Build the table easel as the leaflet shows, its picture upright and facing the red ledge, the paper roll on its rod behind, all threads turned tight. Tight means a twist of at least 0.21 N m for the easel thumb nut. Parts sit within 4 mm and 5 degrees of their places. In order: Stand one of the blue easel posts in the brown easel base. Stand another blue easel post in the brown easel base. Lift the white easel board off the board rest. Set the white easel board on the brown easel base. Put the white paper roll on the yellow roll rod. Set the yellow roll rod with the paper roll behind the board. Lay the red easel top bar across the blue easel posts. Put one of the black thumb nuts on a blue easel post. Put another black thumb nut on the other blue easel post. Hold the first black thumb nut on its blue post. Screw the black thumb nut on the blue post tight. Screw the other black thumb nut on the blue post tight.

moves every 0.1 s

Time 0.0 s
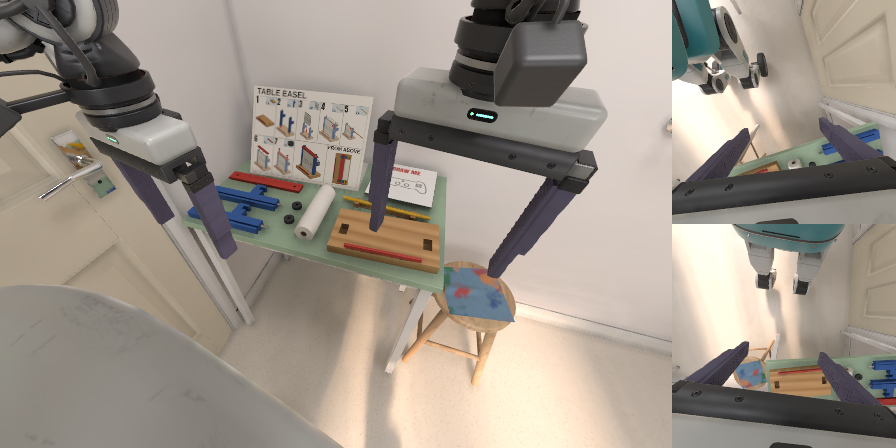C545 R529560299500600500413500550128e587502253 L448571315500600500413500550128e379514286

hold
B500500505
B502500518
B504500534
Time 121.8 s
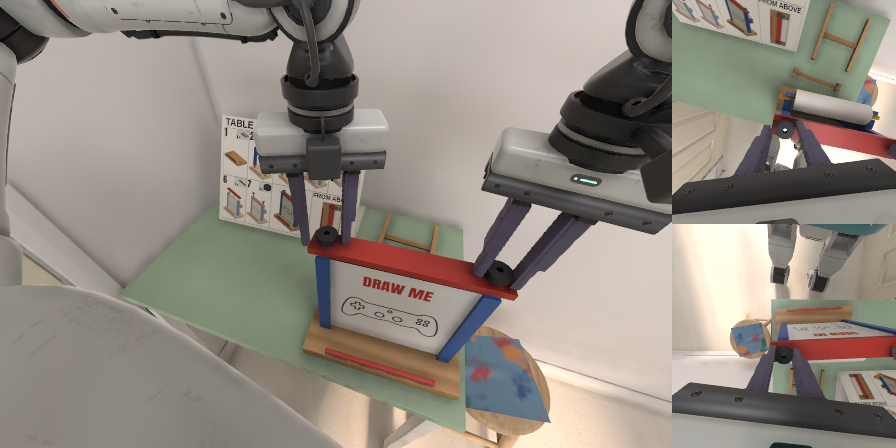C545 R552571296500600500416500555031e605516245 L497571312500600500598500518046e422504320

R500501500500554500500 L500500500500449500460
R500501500500554500500e498488496 L500500500501469500500
R500501500501554500500 L500500500500489500466
R500501500501554500500 L500500501
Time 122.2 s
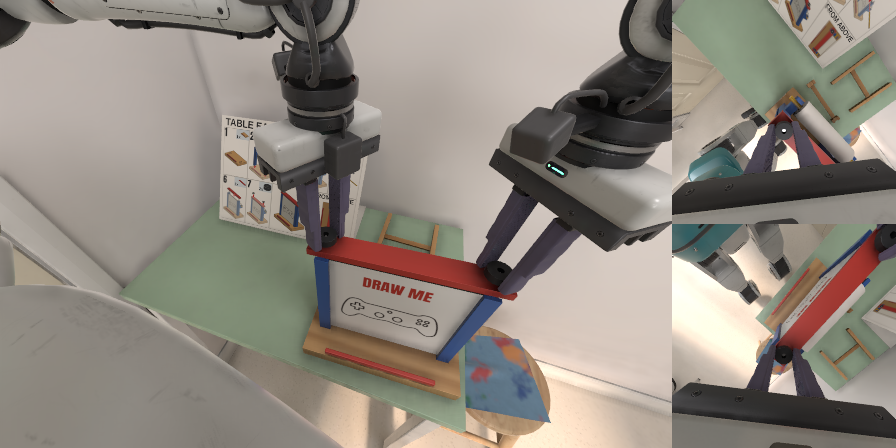C545 R552571296501600499483501599031e605511243 L497571312500600500578500563030e422501318

R500501501501554500500 L500500501500504500500
R500501501501554500500e498488495 L500500500500524500500
R500501501501553500500 L500500500500544500500
R500501501501553500500 L500500500500553500500e501508505
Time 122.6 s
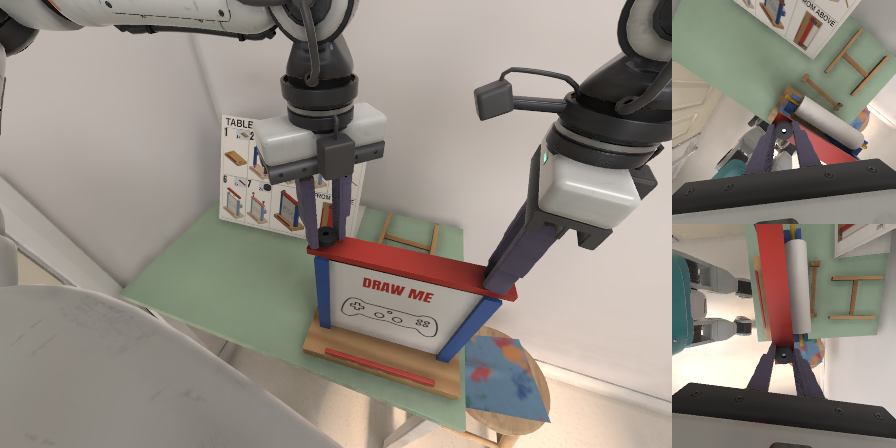C545 R552571296500600499560501580031e603507242 L497571312500600500595500532030e422503320

R500501501501554500500 L500500500500555500500
R500501500501554499500 L500500500500555501500
R500501500501554499500 L500500500500555501500
R500501500501554499500e494485494 L500500501500555501500e502507504
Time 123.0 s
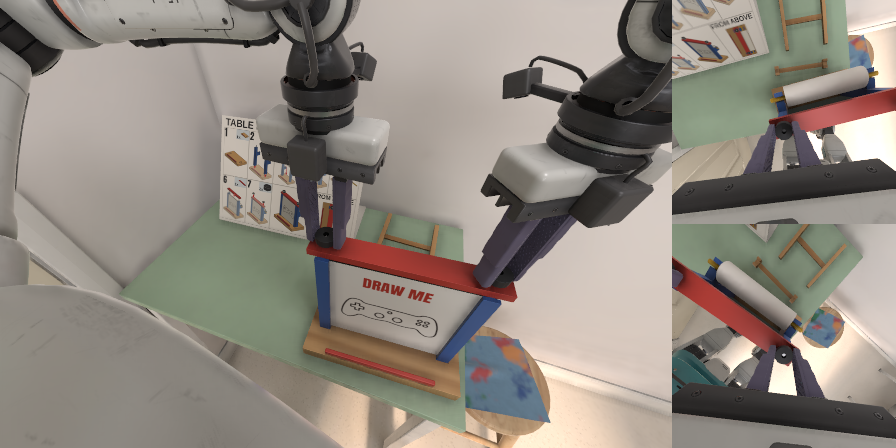C545 R552571296500600499599500511031e602502240 L497571312500600500588499452030e423508322

R500501500501554499500 L499500500500555501500
R500500500500554499500 L499500500501555501500
R500500500500553500500 L499500501501555501500
R500500500500553500500e491484495 L500500501501555501500e502506503
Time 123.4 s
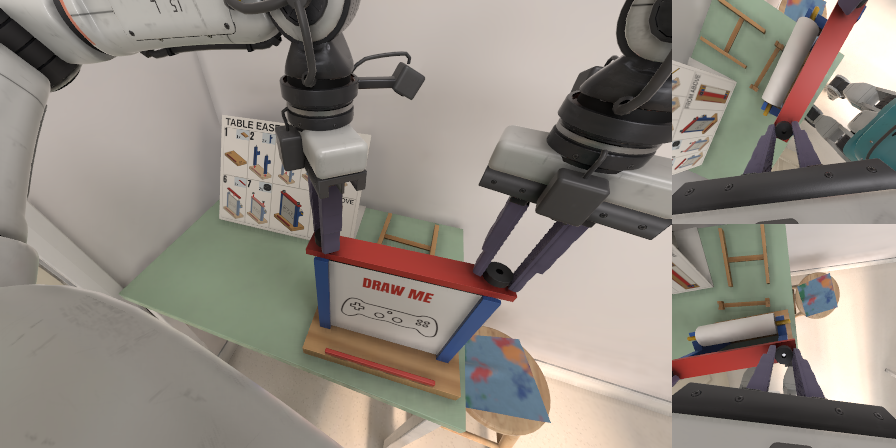C545 R552571296500600500576499435031e599496238 L497571312500600499523499403030e423512324

R500500500500554500500 L500500501501555501500
R499500501501554500500 L499500501501555501500
R499501501501554500500 L500500501501555500500e502507503
R500501501501554500500 L500500501501555500500
